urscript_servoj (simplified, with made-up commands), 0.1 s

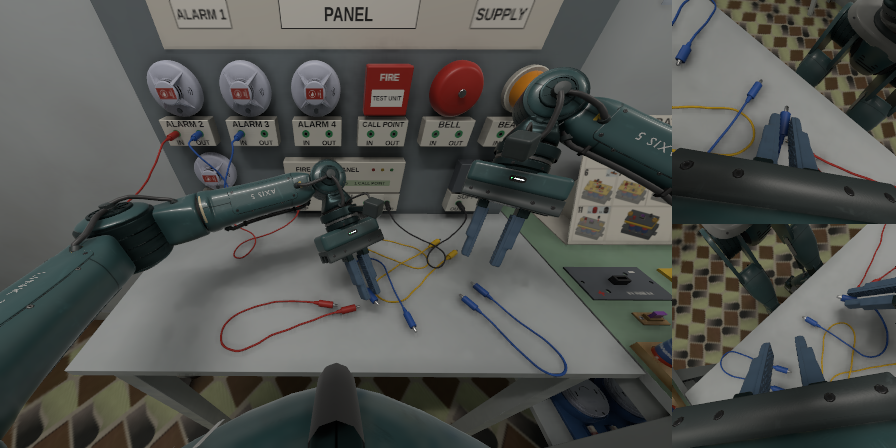R joints 88 55 -70 105 -53 110 -88, 348 -213 164, -45 27 -85, 52 85 0, 28. L joints 78 15 -82 83 -57 86 -81, 356 -58 59, -61 -37 -71, -52 85 0, 12. Torso joints 256. Base. Head 0 40. Camera 114 0 413, 77 0 -64, 0 -100 0
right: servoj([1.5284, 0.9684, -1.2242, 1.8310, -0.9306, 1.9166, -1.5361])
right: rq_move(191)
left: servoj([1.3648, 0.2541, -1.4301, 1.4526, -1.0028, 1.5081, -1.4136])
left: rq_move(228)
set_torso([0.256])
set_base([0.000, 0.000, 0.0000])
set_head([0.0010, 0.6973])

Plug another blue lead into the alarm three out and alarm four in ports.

right: servoj([1.6201, 0.9002, -1.3555, 1.9007, -1.0168, 1.8691, -1.6820])
left: servoj([1.3850, 0.3706, -1.4189, 1.5219, -0.9909, 1.4278, -1.3130])
left: rq_move(254)
